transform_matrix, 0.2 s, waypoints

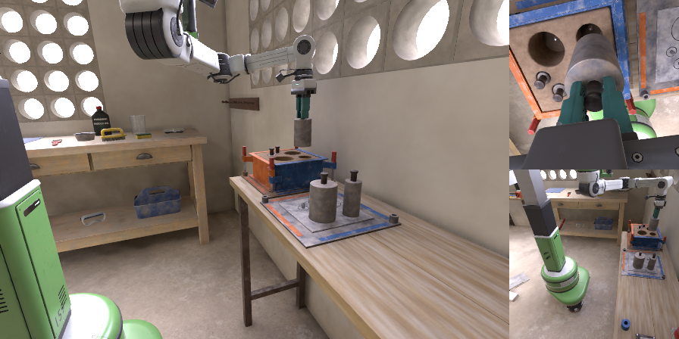R 811 92 271, 0 0 -100, -1 -100 0, 20. Base. Camera 304 -742 335, 34 90 -27, 93 -36 -3
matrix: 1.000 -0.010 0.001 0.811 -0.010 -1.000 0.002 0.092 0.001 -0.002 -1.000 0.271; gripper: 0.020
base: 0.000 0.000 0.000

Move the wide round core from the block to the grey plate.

matrix: 1.000 -0.009 0.000 0.803 -0.009 -1.000 0.000 0.030 0.000 0.000 -1.000 0.263; gripper: 0.000
